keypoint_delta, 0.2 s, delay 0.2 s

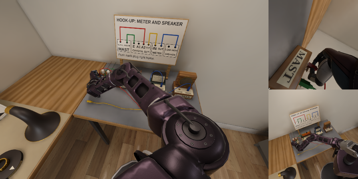R -242 493 579, 41 25 88, -89 -9 44, 1, tips 13 28 90, 16 45 92, 5 38 52, -9 36 47, -19 35 43. Base. Head -46 49. Camera 558, 0 75 66, 100 0 0

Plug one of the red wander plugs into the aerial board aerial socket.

R502512499494501504502501499t505521486i505479483r500500500l500500500 B500500500
